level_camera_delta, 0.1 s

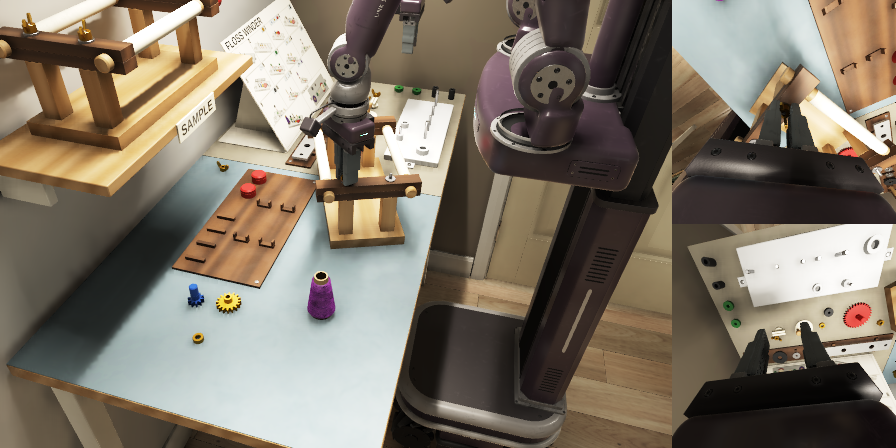R 196 500 1369, 1 100 0, -26 0 -96, 45. L 27 549 831, 0 100 0, -54 0 84, 14. Base. Camera 700, 1 63 78, 100 -1 0

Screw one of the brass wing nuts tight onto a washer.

R500500500 L501500500500540500494 B500500500
